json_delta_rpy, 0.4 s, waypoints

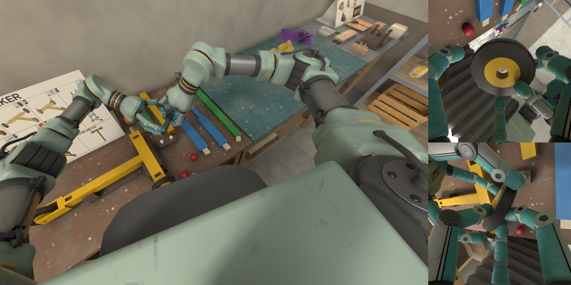R 493 -16 193, 11 51 -85, -51 -71 -49, 14, tips 0 -19 146, 10 9 144, -10 9 144. L 501 12 168, -51 -71 -48, 69 -68 27, 104, tips 0 61 147, 52 -30 147, -52 -30 147. Base. Camera 90 -25 648, 48 -19 -86, -37 -93 0

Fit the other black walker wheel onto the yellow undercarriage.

{"right": {"position": {"x": -2.5, "y": -3.3, "z": 0.5}, "grip": 0.00, "thumb": {"thumb_x": 0.0, "thumb_y": 8.8, "thumb_z": -3.9}, "index": {"index_x": -4.0, "index_y": -5.4, "index_z": -2.8}, "middle": {"middle_x": 2.9, "middle_y": -5.1, "middle_z": -2.0}}, "left": {"position": {"x": 7.0, "y": 8.7, "z": 6.2}, "grip": 0.74, "index": {"index_x": 0.3, "index_y": -0.3, "index_z": 0.0}, "middle": {"middle_x": -0.3, "middle_y": -0.3, "middle_z": 0.0}}, "base": {"forward": 0.1, "left": -0.1, "turn_left": 0.0}}
